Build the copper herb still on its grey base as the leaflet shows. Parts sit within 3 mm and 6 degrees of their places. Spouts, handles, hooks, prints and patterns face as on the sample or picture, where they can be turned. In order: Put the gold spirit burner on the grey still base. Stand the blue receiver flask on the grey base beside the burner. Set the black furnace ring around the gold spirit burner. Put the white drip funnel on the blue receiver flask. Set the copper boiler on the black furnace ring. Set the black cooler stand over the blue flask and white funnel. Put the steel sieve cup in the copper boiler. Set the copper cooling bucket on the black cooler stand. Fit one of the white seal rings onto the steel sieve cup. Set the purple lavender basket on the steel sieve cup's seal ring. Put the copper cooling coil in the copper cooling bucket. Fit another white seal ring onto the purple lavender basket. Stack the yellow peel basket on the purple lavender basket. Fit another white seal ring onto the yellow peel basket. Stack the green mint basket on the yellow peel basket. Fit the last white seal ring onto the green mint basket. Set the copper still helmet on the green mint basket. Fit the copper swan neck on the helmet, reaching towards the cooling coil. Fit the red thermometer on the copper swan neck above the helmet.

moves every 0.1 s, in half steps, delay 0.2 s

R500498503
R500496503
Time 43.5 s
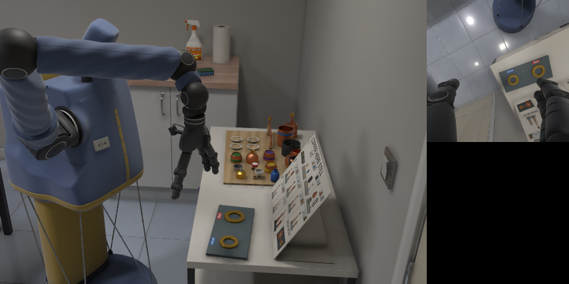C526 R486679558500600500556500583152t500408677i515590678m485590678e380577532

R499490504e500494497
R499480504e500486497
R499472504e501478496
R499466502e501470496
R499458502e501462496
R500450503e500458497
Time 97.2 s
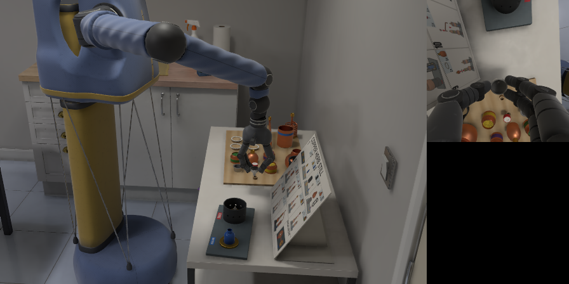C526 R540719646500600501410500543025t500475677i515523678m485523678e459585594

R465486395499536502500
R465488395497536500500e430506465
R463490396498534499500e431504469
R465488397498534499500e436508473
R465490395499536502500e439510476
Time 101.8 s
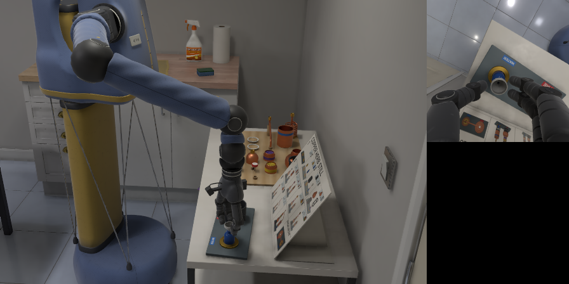C526 R514725567500600500467500595042t500467677i515532678m485532678e415593576

R505448515
R516434530
R531434556e527474508
R542442577e545474513
R548450590e555476516
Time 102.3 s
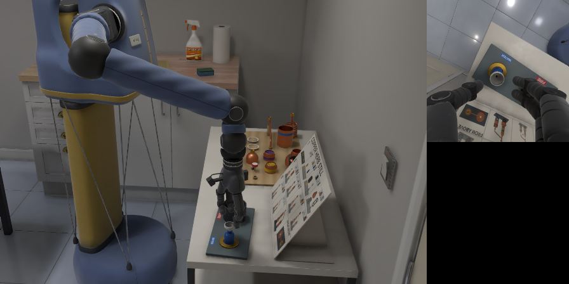C526 R516715571501600500467500595059t500458677i515540678m485541678e416588576

R551458593502498501500
R551462593
R549464593500498500500
R550466594500498500500e564484524
R552466596e570478529
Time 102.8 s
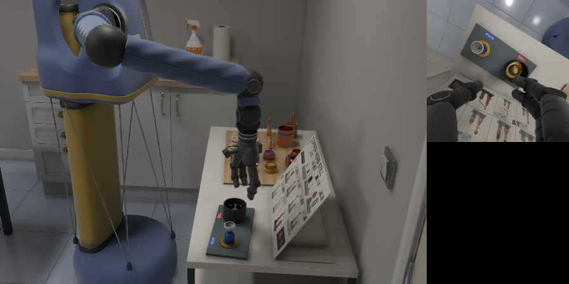C526 R529703594500600500467500594059t500458677i515540678m485541678e429582581

R553470597502498501500
R552470596500496500500
R552472596
R552472596e574472543
R552474596502498501500e579456553
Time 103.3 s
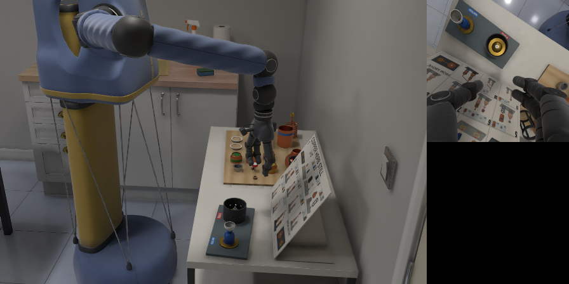C526 R544695618500600500464500593059t500458677i515540678m485541678e448577589

R553470597e577466554
R553474597500498500500e568482549
R552478596e571494552
R552480596500498500500e570496554
R553484597e570500556
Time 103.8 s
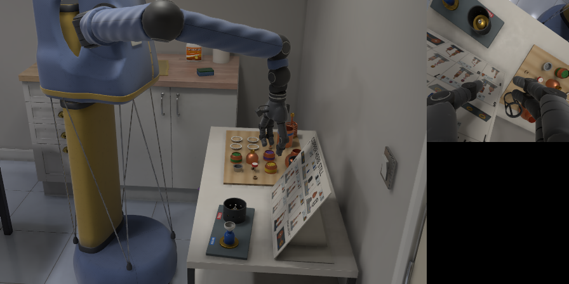C526 R559689644500600500463500593059t500458677i515540678m485541678e467569603

R553490597501498498500e569502561
R555494598501498498500
R552500599500498500500
R553508597500498500500
R552520596e569520573
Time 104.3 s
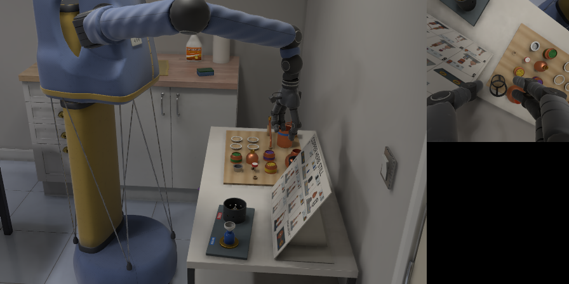C526 R574687669500600500462500592059t500458677i515540678m485541678e486569620

R550532592500498497500
R545548585500496497500
R539566574
R529582555
R520590538
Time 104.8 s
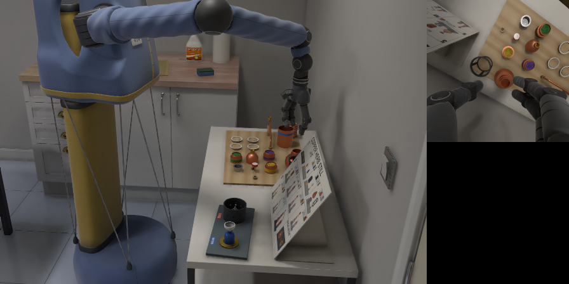C526 R587696692499600500459500591059t500458677i515540678m485541678e503577639

R511580523e523554525
R505562512
R499536504
R496518502
hold
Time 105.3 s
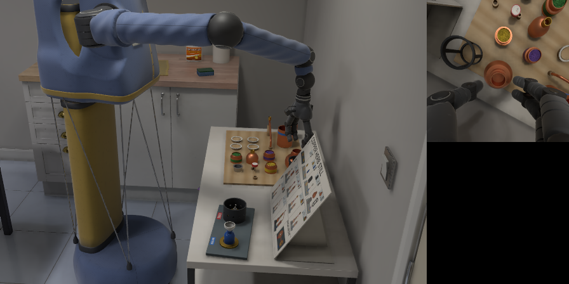C526 R592717700499600500459500591059t500458677i515540678m485541678e508589646

R499500502
hold
hold
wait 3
R499508504
R499522504
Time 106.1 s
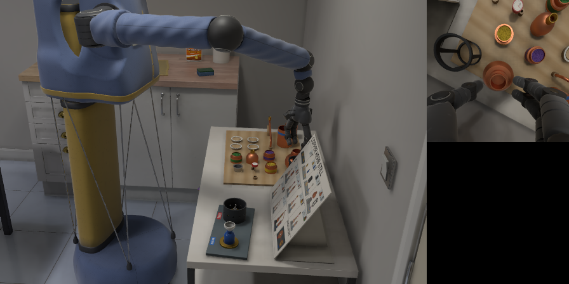C526 R592718700500600500459500591059t500458677i515540678m485541678e508589645

R500536503
R499538502
R497530503
R497516503
hold
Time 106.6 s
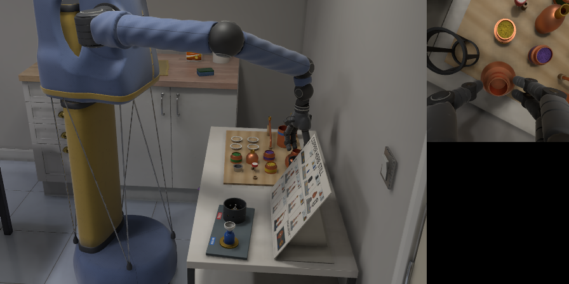C526 R592727700500600500459500591059t500458677i515540678m485541678e509595646

hold
hold
R499498502t500505500i500494500m500495500
hold
Rt500505500i500494500m500495500
Rt500505500i500494500m500495500
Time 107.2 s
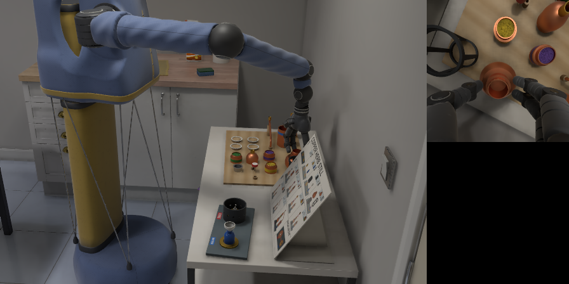C526 R592728700500600500459500591055t500460677i515538679m485539678e509596646

Rt500505500i500494500m500494500
Rt500505500i500494500m500494500
Rt500500499i500499500m500494500
Rt500510497i500492497m500494498
Rt500519494i500486495m500488496
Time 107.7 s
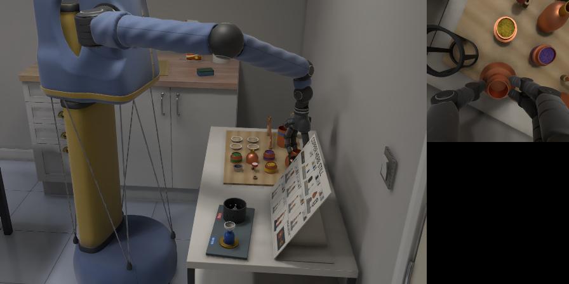C526 R592728700500600500459500591045t500464677i515532679m485532679e509596646

Rt500527491i500480494m500483494
hold
Rm500482495
hold
hold
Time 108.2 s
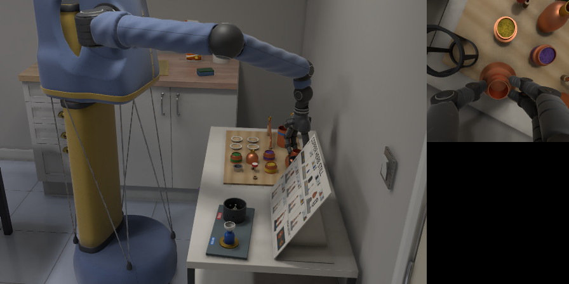C526 R592728700500600500459500591041t500467676i515531678m485531678e509596646

R500486503
R499470502
R497442503e499468502
R496420502e494450498
R496400499
R492390493
R491384489499502502500
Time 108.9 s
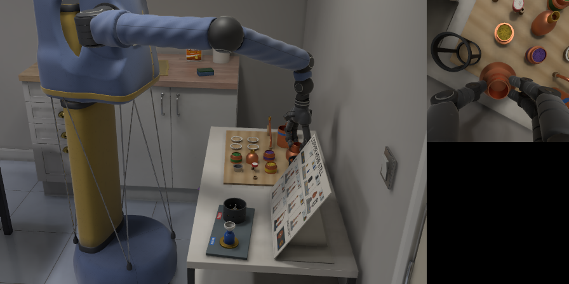C526 R591715700500600500459500591041t500467676i515531678m485531678e507585644

R486386485
R480390477e472422486
R471400464500502503500e464408484
R457420446e452430463
R444448427500504503500e444464440
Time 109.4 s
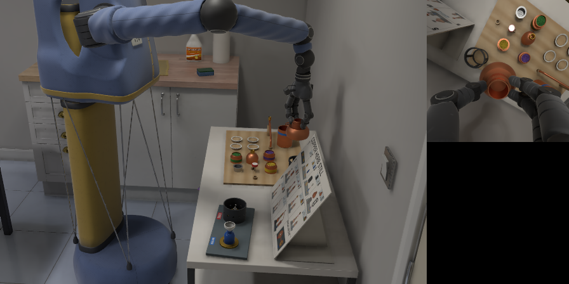C526 R588686695500600500460500592041t500467676i515531678m485531678e499564639

R438486416e441494427
R436512412e441510424
R435526414500502500500e441516427
R435526416e439516430
R434524418499502502500e438516435
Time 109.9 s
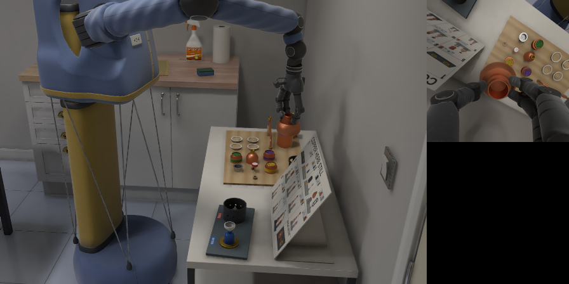C526 R573680674500600500462500593041t500467676i515531678m485531678e482560619

R432522417499502502500e436520436
R435524414e432520438
R435526414500502500500e431518442
R435526414502504501500
R435524414e427538441
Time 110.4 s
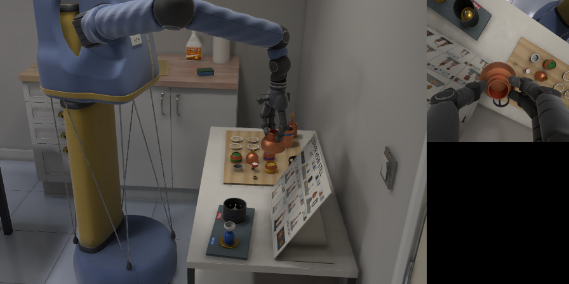C526 R555687651500600500464500593041t500467676i515531678m485531678e463564602

R433526415499502502500
R433524415
R435524416499502502500
R435524416e425524461
R436528415500502500500e427524465
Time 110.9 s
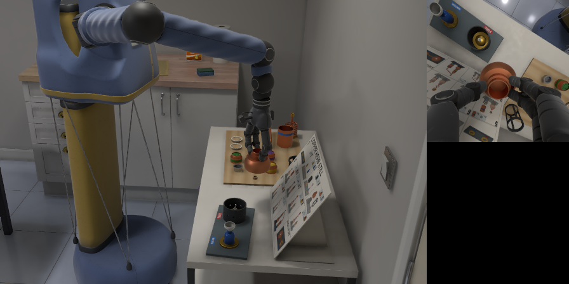C526 R538695627499600501466499594041t500467676i515531678m485531678e442572588

R439530420e431524469
R449530434e445526475
R463530451e464522484
R477530472
R486526488
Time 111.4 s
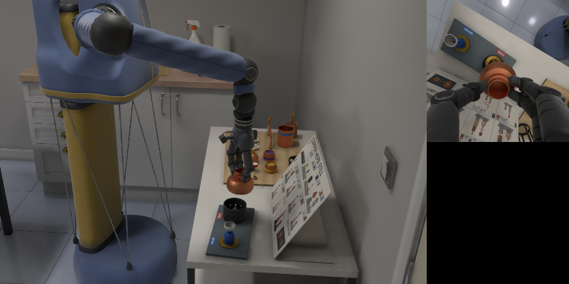C526 R522704606499600501467498594041t500467676i515530678m485531678e426577580

R494520498
R497512500
R499504502498502499500
hold
hold
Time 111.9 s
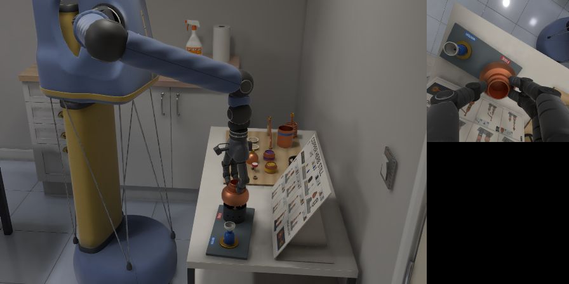C526 R520710603499600501467499594041t500467676i515531678m485531678e425580580

hold
hold
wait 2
R499502504
R499508504501500498500
R499512504
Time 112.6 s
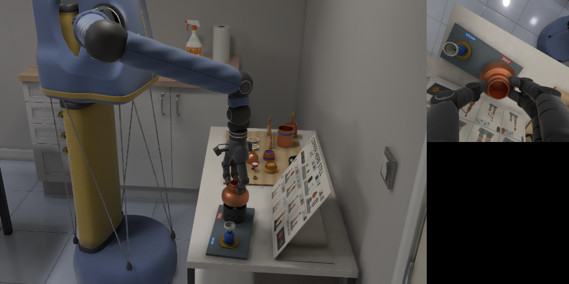C526 R520711603499600501468499595041t500467676i515531678m485531678e425580580

R499512502
R500510503
R499506504e506518500
Re501516498
hold
